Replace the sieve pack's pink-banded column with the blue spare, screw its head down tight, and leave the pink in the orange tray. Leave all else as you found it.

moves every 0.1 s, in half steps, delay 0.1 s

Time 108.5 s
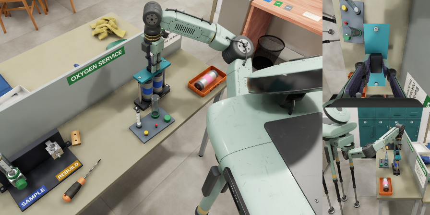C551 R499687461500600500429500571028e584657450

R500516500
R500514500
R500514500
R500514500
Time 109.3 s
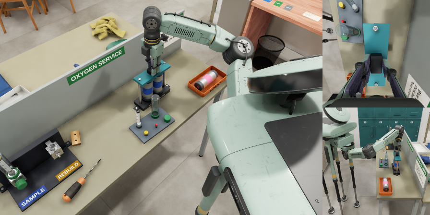C551 R499691461500600501429499571028e584658451

R500506500
R500498500
R500496500
hold
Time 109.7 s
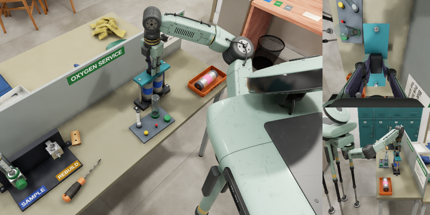C551 R499691461500600501429500571028e584659451

hold
hold
hold
R500498500500502500514
hold
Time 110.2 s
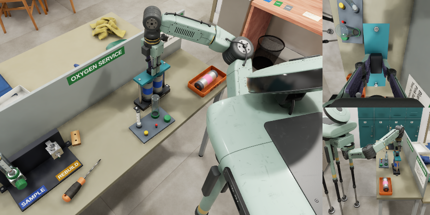C551 R499691461500600500429500571028e584659451

hold
hold
hold
hold
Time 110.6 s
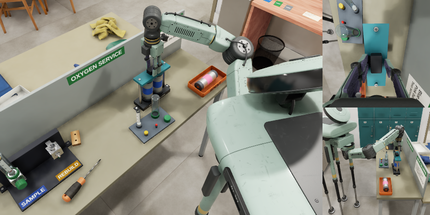C551 R499691461500600500430500571042e584659451

R500496500500496500477
R501472501500482500500
R504450504500462500500
R519458518500428500500e500500500
R534482533500398500500e514520508
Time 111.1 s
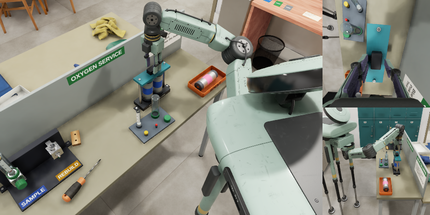C551 R500684462500600500418500557042e583658450

R544500543500384500500e520534514
R544502543500380500500e526524508
R539502541501384499500e535484490
R537504536501394499500e535476487
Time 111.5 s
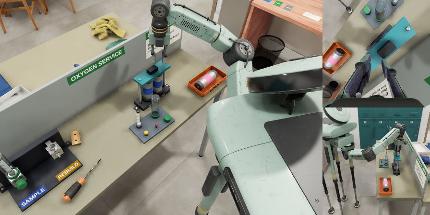C551 R508684470499600500402499480019e589661451

R526518525500412500500e525498497
R513530513500432500500e514524508
R503524506500462500500
hold
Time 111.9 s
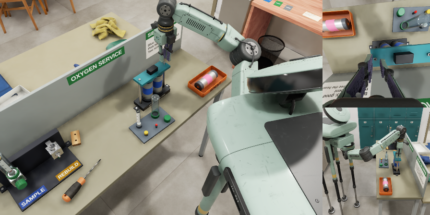C551 R513688474500600500428500430019e593663452

R500500500
hold
R500502500500506500500
R500504500500532500500
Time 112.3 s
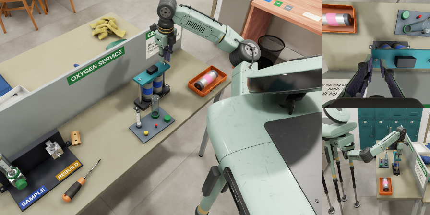C551 R513688474500600500430500429019e593663452

R500506500501562499500e507486493
R500508500501578499500
R500510500500582500500e508482491
R499510501500582500500e507480490
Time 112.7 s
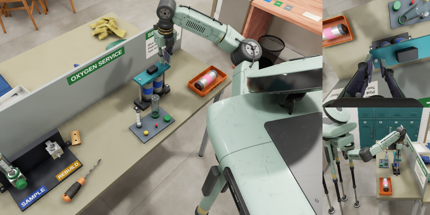C551 R513689474501600500407501464019e594660450

R501510501500582500500e507482490
R500508500500580500500e510484490
R501508501501576501488e507486493
R500504500500550500500e503488494
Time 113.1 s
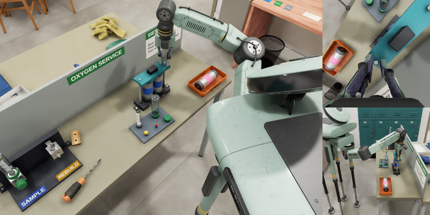C551 R513691475500600500402500521019e595657448

R500504500
hold
hold
hold
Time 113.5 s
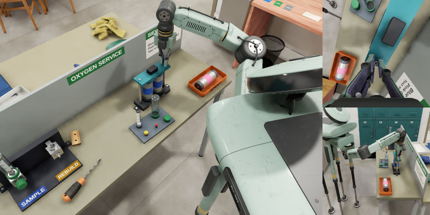C551 R513692475501600500407501536008e595656448

R500500500500500500497
hold
hold
hold
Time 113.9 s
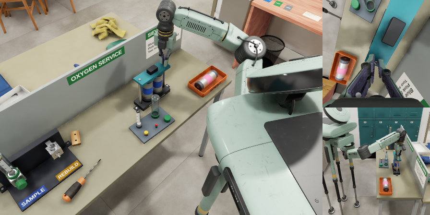C551 R513692475501600500407501536008e595656448

hold
hold
hold
R500500500500462500500
R500500500500426500500e499520510
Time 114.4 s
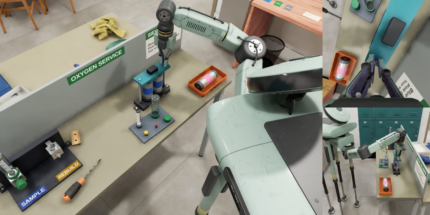C551 R513692475501600500406501534008e595657449

R500500500500408500500
R500500500500406500500e496522510
R500500500500404500500
R500498500500406500500e493522510
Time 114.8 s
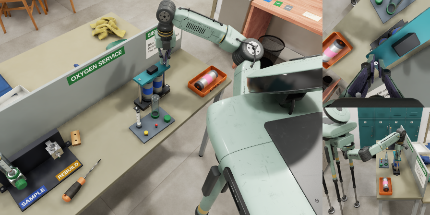C551 R513692474501600500404501471008e594662451

R500498500500408500500
R500498500500414500500e496516507
R500498500500442500500
R500498500500484500500
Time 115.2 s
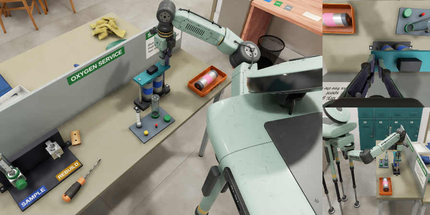C551 R513692474501600500438501421008e593666453

R500498500500540500500
R499498501501588501500e507478490
R499500501501612501500
R500500500500616500500e508468486
